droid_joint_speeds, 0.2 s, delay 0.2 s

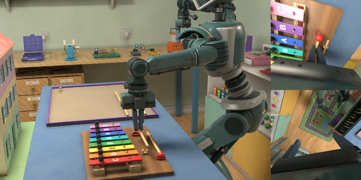R joints 138 59 -110 121 -59 97 -121, 339 -241 228, 0 0 -100, 0 100 0, 110. L joints 81 134 -90 84 -85 84 -96, 20 716 58, -2 3 -100, -71 -71 -1, 7. Torso joints 249. Base. Camera -626 1671 505, 55 -80 -26, -83 -56 -2

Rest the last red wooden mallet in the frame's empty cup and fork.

[0.00, 0.00, 0.00, 0.00, 0.00, 0.00, 0.00, 0.00, 0.04, -0.03, -0.11, -0.01, -0.02, -0.09, 0.02, 1.00, 0.000, 0.000, 0.000, 0.00]
